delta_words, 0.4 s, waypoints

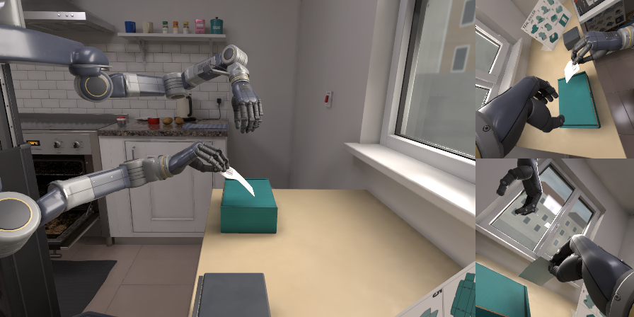R -35 219 728, 91 42 0, 42 -91 0, 0, tips 15 40 123, 21 50 126, 4 52 125, -12 46 120, -27 49 109. L 12 139 895, -2 100 6, -37 -7 93, 40, tips 15 -19 124, 21 -75 125, 4 -74 125, -12 -75 122, -27 -77 109. Base. Camera 1231, 0 26 97, 100 -1 0

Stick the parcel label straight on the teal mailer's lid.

R right 1 tipaway 0t503514495i499490496m500496498r500500500l500500500 L right 1 open 1t500500500i500500500m500500500r500500500l500500500 B511585504
